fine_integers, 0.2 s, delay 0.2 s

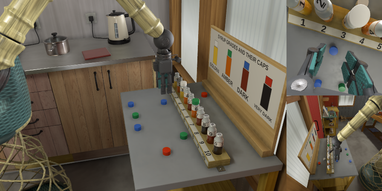R 743 -321 948, 0 0 -100, -39 -92 0, 50. Base. Camera 126 -1179 1497, 44 76 -49, 84 -53 -7
74299,-32122,94783,-30744,6292,15,5043,0,0,0

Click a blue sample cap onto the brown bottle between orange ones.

73701,-31858,92089,-30739,6281,56,5043,-9,0,-2
